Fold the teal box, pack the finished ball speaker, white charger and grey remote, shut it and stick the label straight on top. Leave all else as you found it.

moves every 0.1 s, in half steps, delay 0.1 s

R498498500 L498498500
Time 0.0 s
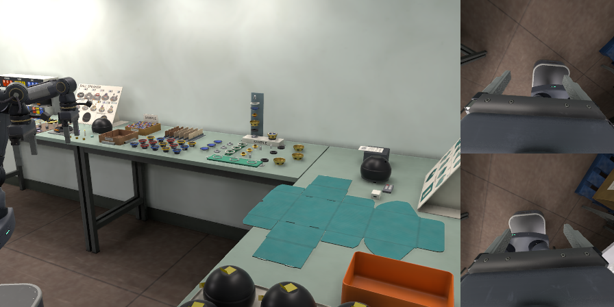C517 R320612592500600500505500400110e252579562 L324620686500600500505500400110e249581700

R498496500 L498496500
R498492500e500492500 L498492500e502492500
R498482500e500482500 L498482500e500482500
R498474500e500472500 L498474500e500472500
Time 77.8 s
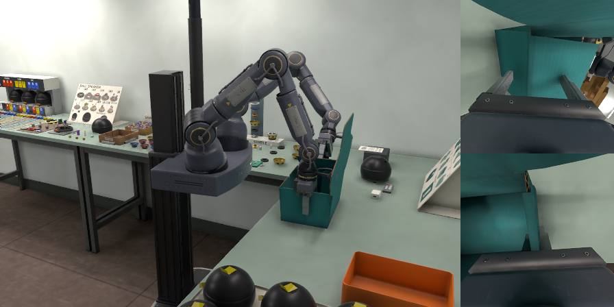C517 R565661584501600500461500408009e533531589 L588639639472570434473428436100e570544723

L497500495511500494500
L494500491518500491500
L494500489527500489497
L494502489531500488500
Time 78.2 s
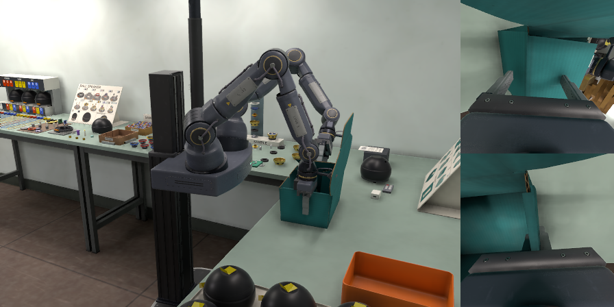C517 R565661584501600499461500408009e533531589 L587639638475577441470436429100e569540719

L494506491531500486495
L495510493534500484500
L497512495533500486500
L497512495533500486500
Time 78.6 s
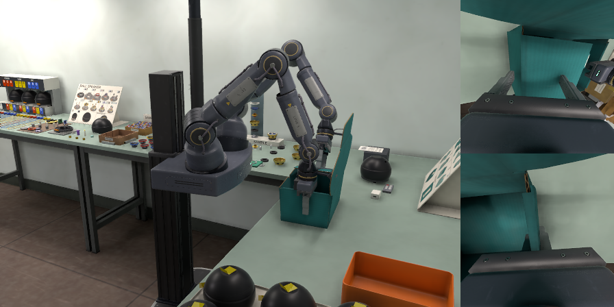C517 R565661584501600499461500408009e533531589 L587640636484591461465458417095e565531704

L496516497533500486496
L498520498534500484500
L498522500533500486500
L498526500529500487500
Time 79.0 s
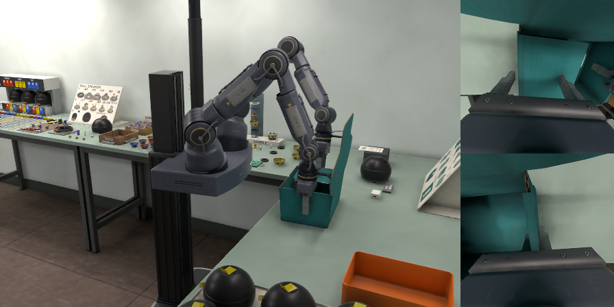C517 R565661584501600499461500408009e533531589 L586644635492598481462479410091e560526686

L500536500525500488500
L498544500518500493500
L498546500509500496500
L498542500
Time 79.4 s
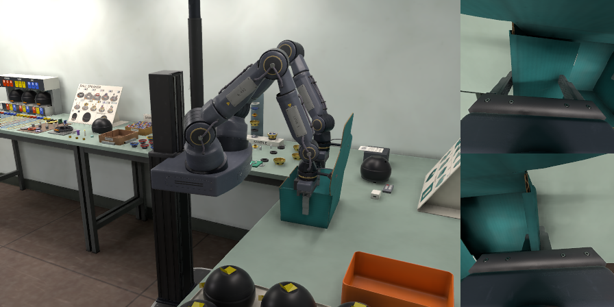C517 R565661584501600499461500408009e533531589 L586651635499600498461498408091e557528671

L498532502502502498479
L499522504504500499500
L501512504507500497461
L504506509509500496500
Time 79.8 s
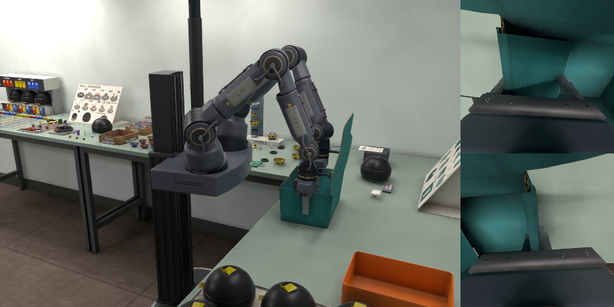C517 R565661584501600500461500408009e533531589 L586658635501600502461502408091e558532666

L507502518511500496460
L505502517511500496490
L504502513511502494490
L504502511511502494490
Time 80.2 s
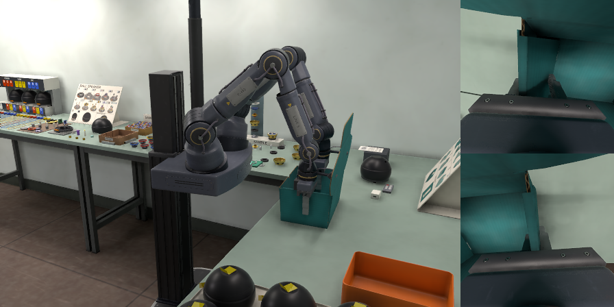C517 R564661583501600499461500408009e533531589 L588659640503600508462509408048e557533663

L507500518509500496460
L506498520504500499460
L505496517502500500460
L504496513500500500462
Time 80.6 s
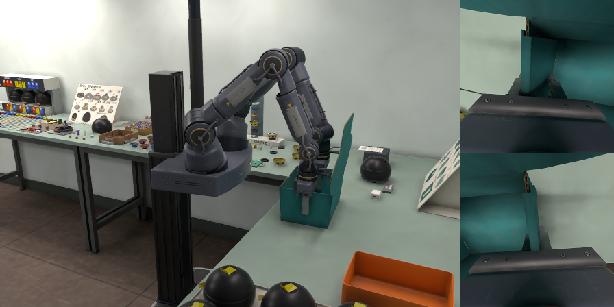C517 R565661584501600500461500408009e533531589 L589659643505599513461514409040e556533661

L504496513
L502502511500498500500
L499506504500498498500
L499504504500500500500
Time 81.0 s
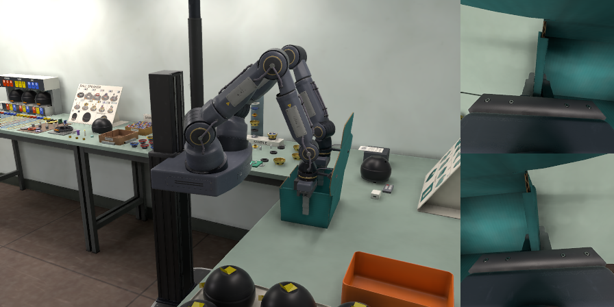C517 R565661584501600500461501408009e533531588 L590658644502600506461506408012e559532668

L499502504498500500500
L497500504498500500500
L498498502498500500500
hold
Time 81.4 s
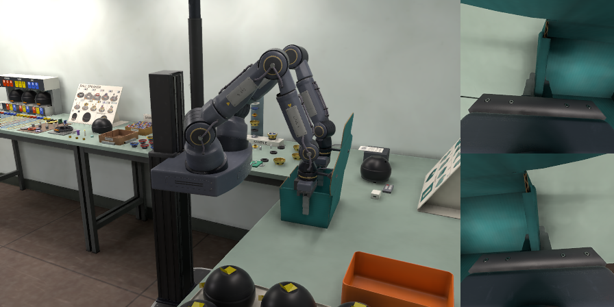C517 R565661584501600500461500408009e533531589 L590659644500600501461500408009e561532672

hold
L500504502
L500514502
L500522502
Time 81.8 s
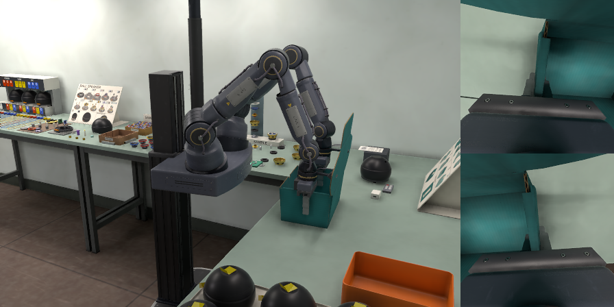C517 R565661584501600500461500408009e533531589 L590659644500600500461500408009e561532672

L500530502
L500536502
L498536502
L498532502
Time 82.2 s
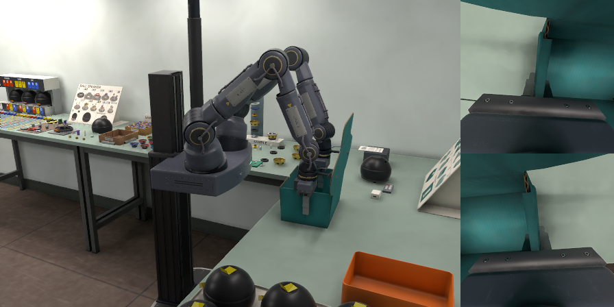C517 R565661584501600500461500408009e533531589 L590661644501600500461500408010e562534671

hold
hold
hold
L497522504
L497516504
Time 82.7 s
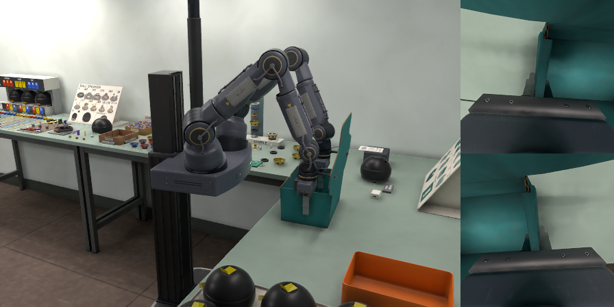C517 R565661584501600500461500408009e533531589 L590661644501600500461500408009e562534670

L497508504
L500502502
R498502500500506502500 L511502498502506502500
R502502500500512502500 L526500491502512502500
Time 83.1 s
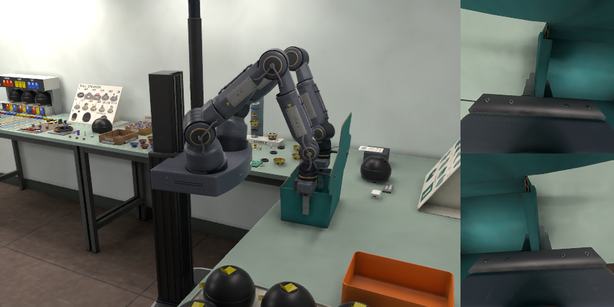C517 R565661584501600500461500408009e533531589 L590661644501600500461500408009e562534671

R504502499500520500500 L544502482502520502500
R508502500500526500500 L558502472502526500500
R510502502500528500500 L565502470502528500500
R512502502500530500500 L565502468500528502500
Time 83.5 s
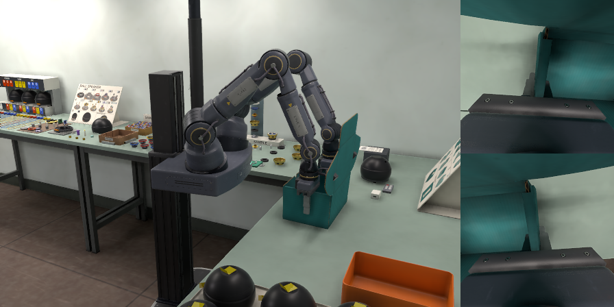C517 R566661584501600500449500414009e534531591 L599661640501600500449500414009e566538672

R511502504500528500500 L563502467500528500500
R513502505500528500500 L559502467502526500500
R511502504500522500500 L548502471500522500500
R507502503500516500526 L535502478500516500525
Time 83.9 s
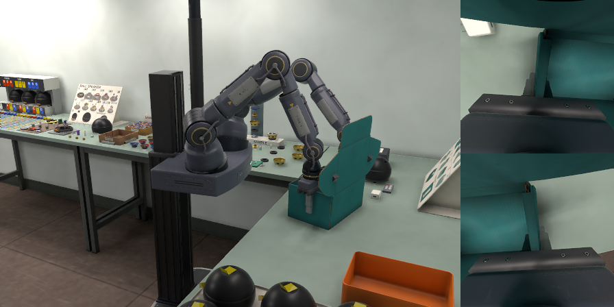C517 R569661586501600500434500425009e535532595 L612661635500600500434500425009e572547672

R504502501 L519502487
hold
R498502498500500500500 L500502498
hold
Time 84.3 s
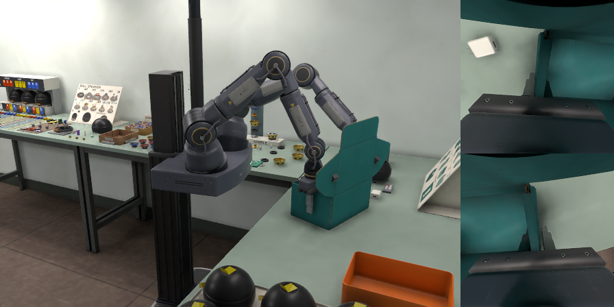C517 R570661587501600500427500432026e535533596 L618661631500600500427500432009e574551671

hold
hold
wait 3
R498498500 L498500500
R498482500 L498488500
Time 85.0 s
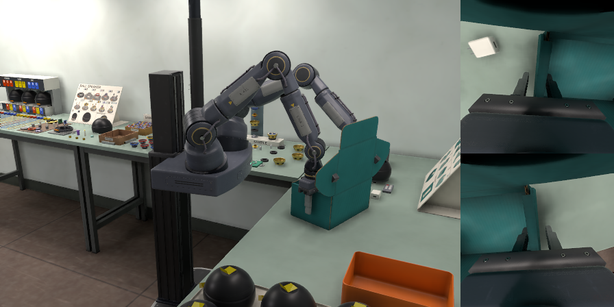C517 R570661586500600499427500432035e535533596 L618661631500600500427500432034e574551671

R498460502 L498470500
R495426503 L496442501
R493402505 L493420505
R491392506 L493408505
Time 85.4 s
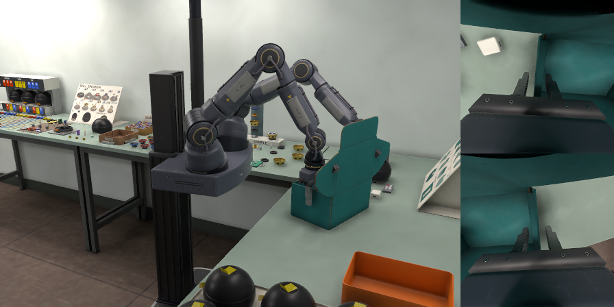C517 R570653586500600500427500432035e530527597 L618655631500600500427500432034e572547672

R484396509 L495406505
R462406515 L503412519
R441418519 L509420538
R443442520 L514432554
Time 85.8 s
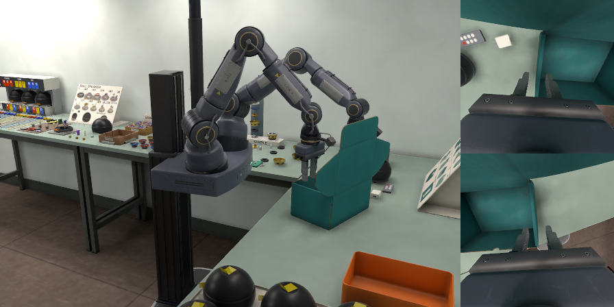C517 R566631588501600500427500432035e514514598 L618635633500600500427500432034e566536677

R463464513 L515444558
R480482506e478490506 L515458548
L510472532
L503486515
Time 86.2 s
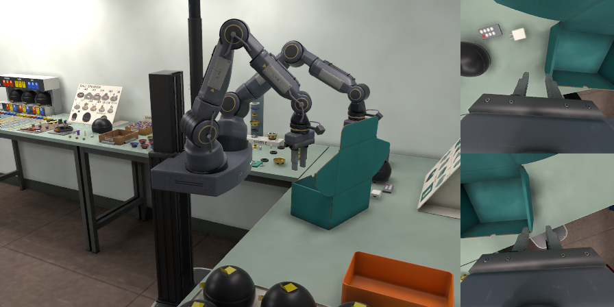C517 R557621591501600500427500432035e501508599 L621622645500600500427500432034e564530686

hold
hold
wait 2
B500501500
B502507503
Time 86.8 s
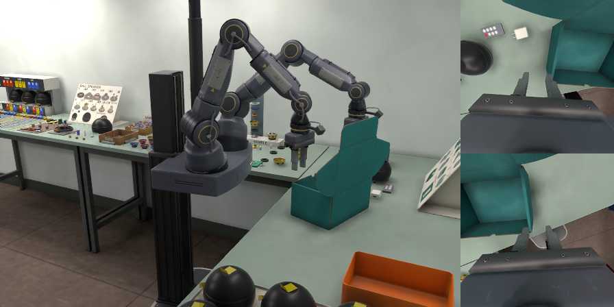C517 R557622591500600500427500432035e502508599 L622621646500600500427500432034e563529687

B505520509
B508534516
L504502511 B510546521
B512555525
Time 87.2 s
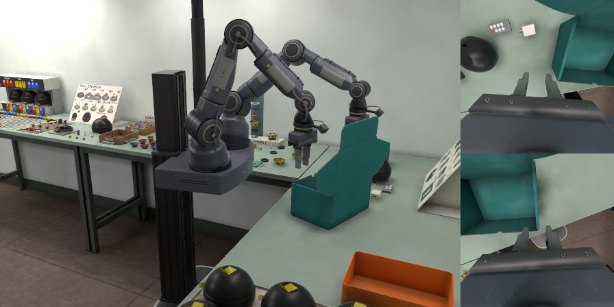C517 R563622599500600500429500430035e507508606 L626621656500600500429500430034e566530696

B513559527
B513558527
B512554525
B510547522
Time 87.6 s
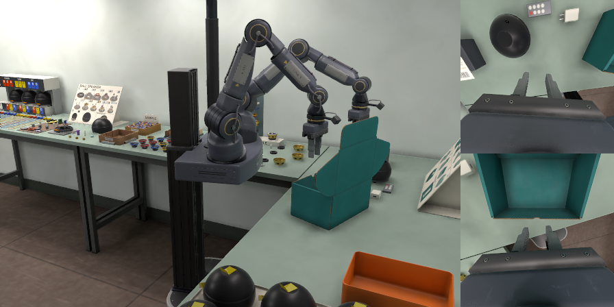C517 R578622626500600500434500425035e523508631 L637622687500600500434500425034e575530725

B508536517
B506524511
B503510505
hold
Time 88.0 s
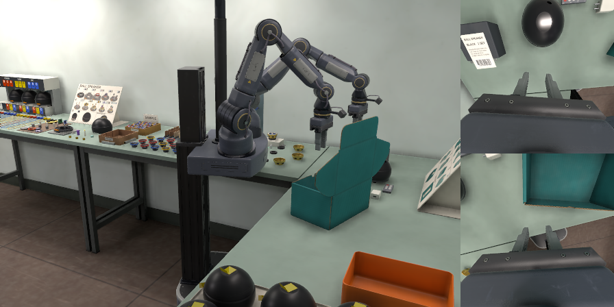C517 R589622650500600499438500421035e533508649 L644621715500600500439500421034e580529745

R497498495
hold
hold
hold
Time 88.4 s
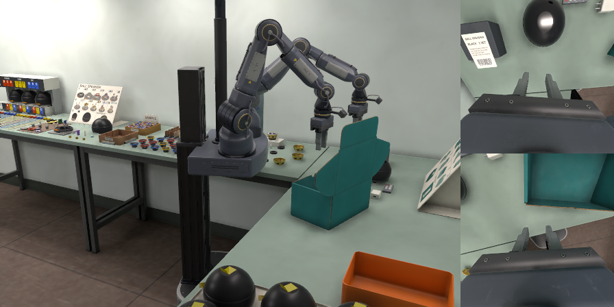C517 R589621650500600500439500421035e533508649 L644621714500600500439500421034e580529746

hold
hold
R506502503500494500540 L500500500500502500540
R515504507500486498540 L502502500498504500540
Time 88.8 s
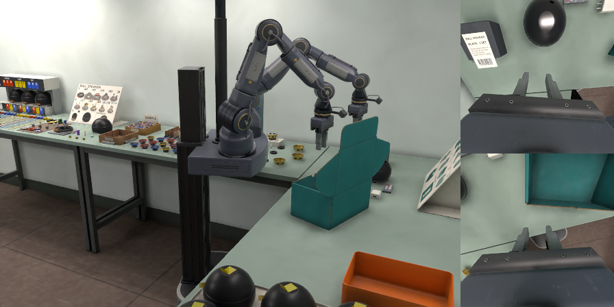C517 R589622650500600500439500421035e533508649 L644621715500600500439500421034e580530746

R526508511503476496540 L504506501498508498540
R534510515503468496540 L504506499498512498540
R539512518503464496540 L507508497496516497540
R541512518503462496540 L509512498496518497540
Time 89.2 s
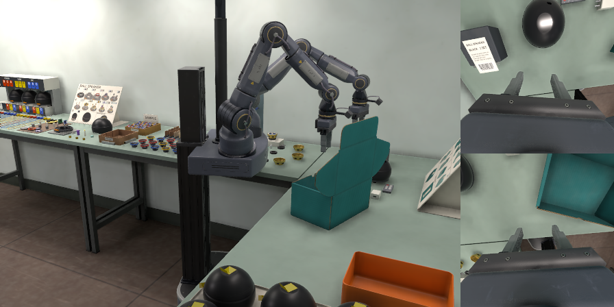C517 R596624653502600501455502410068e537510649 L645623715501600499433500426064e581530746

R541512518503460496535 L509514498496520497538
R539512518503462496500 L511512498496520497500
R541512518503462494500 L511512498494520497500
R541512518501462494500 L511512498494520497500
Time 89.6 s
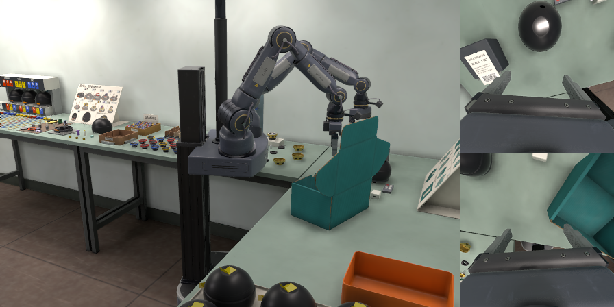C517 R605627657503600504483505402110e545514648 L648626714502600496423499436110e583533748

R543512518501462494500 L510514500497520495500
R541512518501462494500 L511514498497520495500
R542512516501462494500 L509514498496520497500
R542512516501462494500 L510512500496520497500
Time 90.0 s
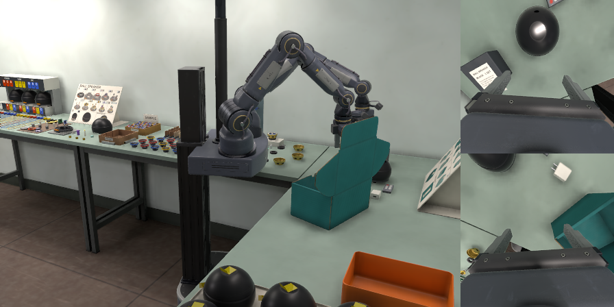C517 R615630661506600506513506401110e552518647 L651629714504600492414499449110e585536750

R541512518502462492500 L511512498497520495500
R539512518502462492500 L511512498497520495500
R541512518502462492500 L509512498497520495500
R541512518499462494500 L511512498497520495500
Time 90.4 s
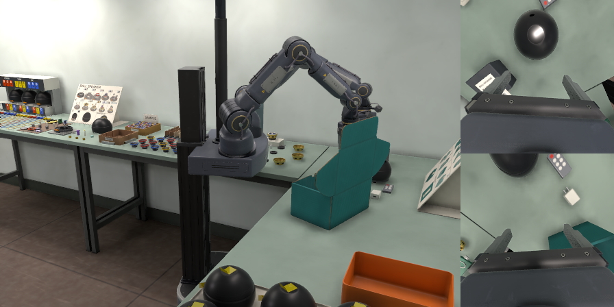C517 R624632665508599509541505409110e559524645 L653632714505599489407501462110e587539751

R541512518499464494500 L511514498497520495500
R541512518500462492500 L511514498497520493500
R540512516500462492500 L511512498497520493500
R541510518500462492500 L509512498497520495500
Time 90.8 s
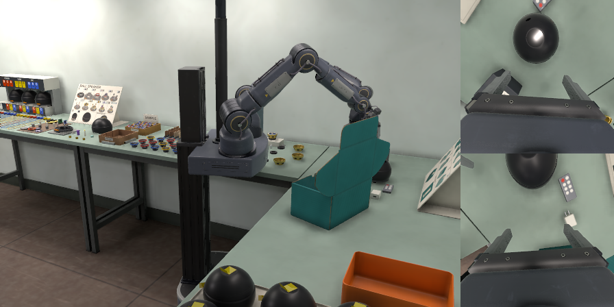C517 R634635669510599512565502424110e565531644 L656636713508599486403504477110e589542753

R541510518500464492500 L509512498497520495500
R541512518500464490500 L511512498497520493500
R542512516500462490500 L510514500497520493500
R541512518500464492500 L511512498497520493500
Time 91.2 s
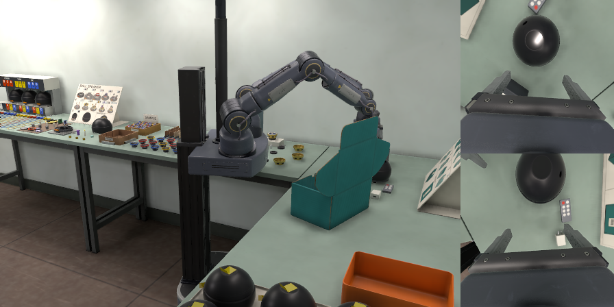C517 R643638673513598515584497445110e571538643 L659639713509598483401508492110e591545755

R542512516498464489500 L511512498497518493500
R541512518498462489500 L508512500497518493500
R540510516498462489500 L507510497497516495500
R536510515498468491500 L507506497499512496500
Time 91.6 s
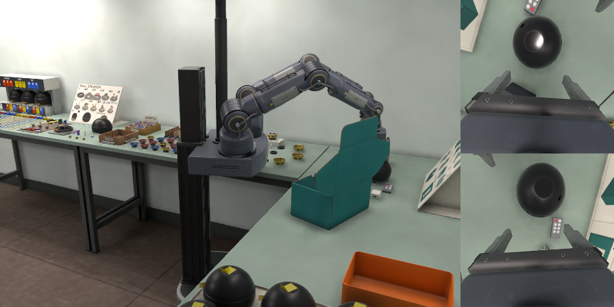C517 R653641677515597517595491471110e577547644 L661642713511597479401512506110e592549757

R528508512499476494500 L502504498498508498500
R517504509499484496500 L500502500
R507502503501490496500 L498500500500502498500
R502498502 L498498498500502498500
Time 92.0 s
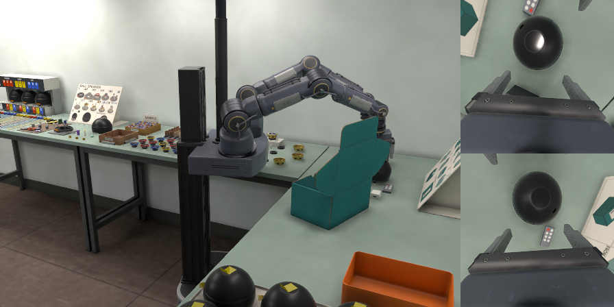C517 R658643680516597519598487487110e580555645 L662643713511597478401514511110e593551758

L498498498
hold
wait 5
R496498497
hold
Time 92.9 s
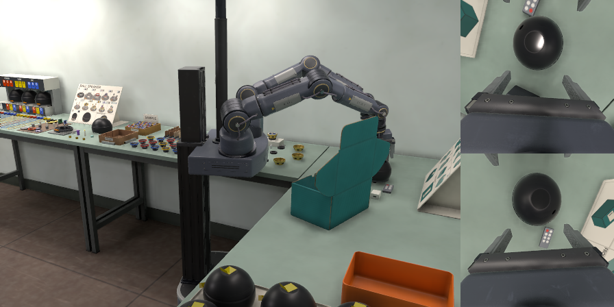C517 R658643680516597519598486488110e580555645 L662643712511597478402514511110e593551758

hold
hold
R500512500 L500512498
R504528501 L503528496
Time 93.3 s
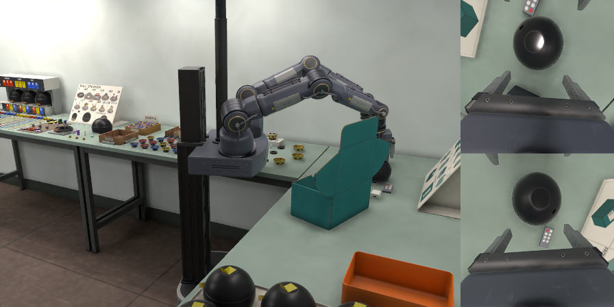C517 R658643680516597520598486488110e580555645 L663643712511597478402514511110e593551758

R508552500498500500500 L505550493500502500500
R513564498 L510564492
R510566500 L510564492
R508558500 L508558491
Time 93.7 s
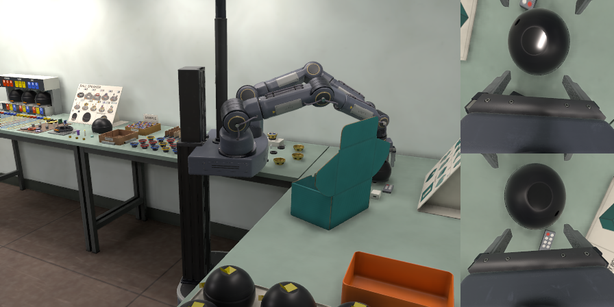C517 R660653680516597519598486488110e583563646 L664653711511597477402514512110e596558756

R507546503 L504546491
R505536505 L502536490
R503530505 L502528492
R501524504 L501524494
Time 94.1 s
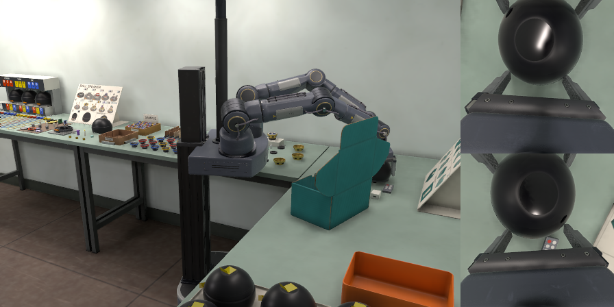C517 R662664681516597519598486488110e585573649 L666664709511597478402514512110e599566753

R499512504 L499514496
hold
R498498500
R496498499500500500470 L498498500500500500470
hold
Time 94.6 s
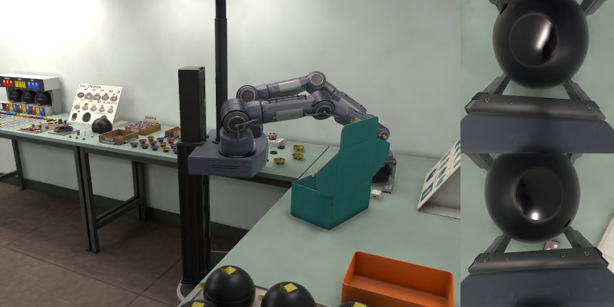C517 R663667681516597519598486488110e585576650 L666667709511597478402514512110e600569752

hold
R498498500
hold
R498498500
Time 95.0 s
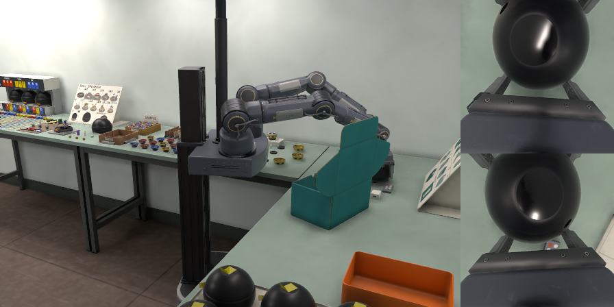C517 R663667681516597519598486488092e585576650 L666667709511597478402514512098e600569752

hold
hold
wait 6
R499494506 L494494489
R499484506 L494484489
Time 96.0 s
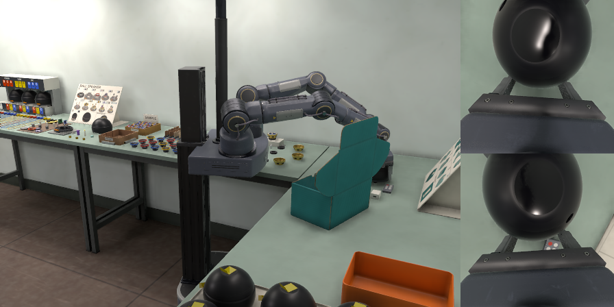C517 R663668680515597518598486488081e585576649 L667668710511597478402514512085e600569752

R498472508 L494472489
R498462508 L494464491
R498458508 L494460489
R498458508 L496460489
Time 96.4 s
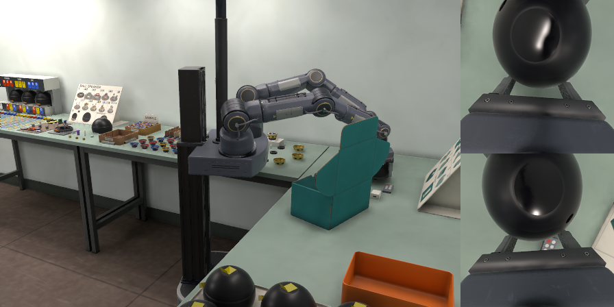C517 R663663680516597518598486489081e585573649 L667663710511597478402514512085e599566753

R498464508 L496466489
R498476508 L494478489
hold
hold
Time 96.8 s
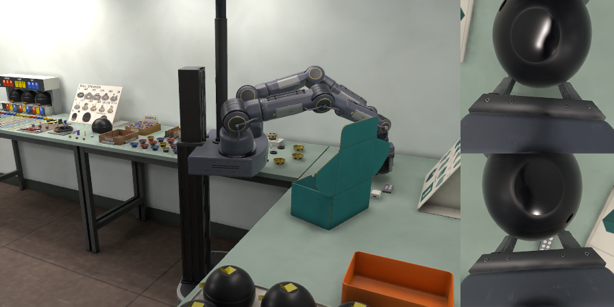C517 R663658680515597518598486489081e584569649 L667658710511597478402514512085e598563753

hold
R489478504502506500500 L491478484500508502500
R480458498504512501500 L488458477499514504500
R469434490504520503500 L484434468499520506500
R460420486503524505500 L479422461500526508500
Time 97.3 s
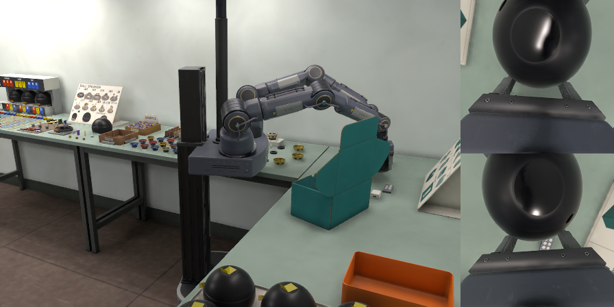C517 R661654679515597517598487484081e583565647 L666654709509597478402513516085e597561753

R456412483505528505500 L476414457500528508500
R451414480505528505500 L470416454500530508500
R448426474505526505500 L462428444500528508500
R442434464503524505500 L455438436501526506500
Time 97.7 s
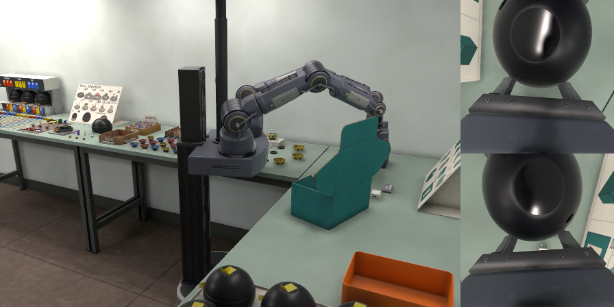C517 R652638674514598516593492465081e576546642 L662638702500598479407508535084e596556749

R438452453504520503500 L445454426501522506500
R437468447504516501500e451444466 L440470421499518504500
R436482443504512501500 L436484419499514504500
R438490443502510500500 L434492420499512504507
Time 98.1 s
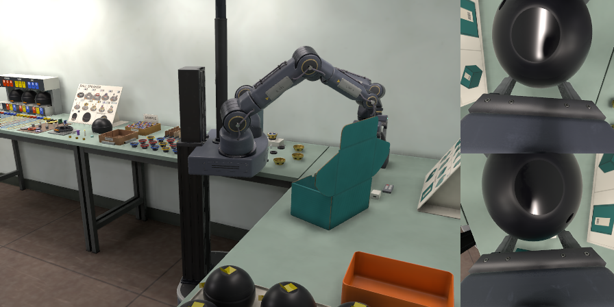C517 R639629663514598515587495451081e565532635 L653629689494598481412504548083e594551743

R438494441502508500500 L432496418498512502500
R440494442502508498500 L434494420498512502500
R440494442502508498500 L434494420498512502500
R438494441502508500500 L432496420498512502500
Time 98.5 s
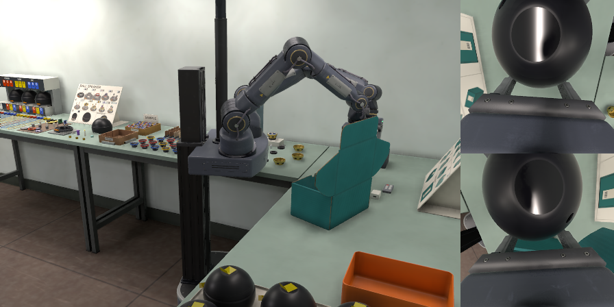C517 R625629649514598515584496445081e555524627 L642628674492598482416503554082e591547736

R438494441502510500500 L432496418498512502500
R440494442502510500500 L434496420498512502500
R442494442502508500500 L433496422498512502500
R440496442502508500500 L432496420498512502500
